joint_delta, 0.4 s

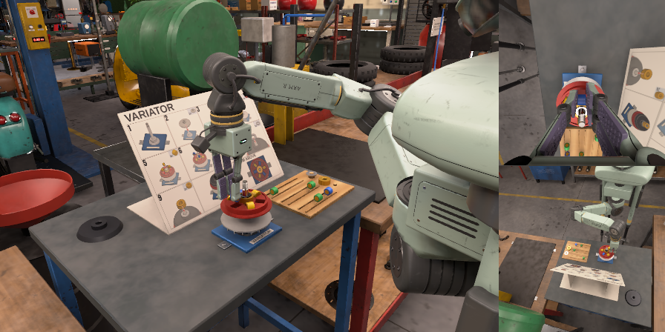R joints 44 108 -65 111 -63 105 -26, 611 110 128, 0 0 -100, 98 19 0, 14. Torso joints 568. Camera 11 487 500, 74 -53 -41, -59 -81 -3

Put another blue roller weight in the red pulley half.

R503492493512492491505486
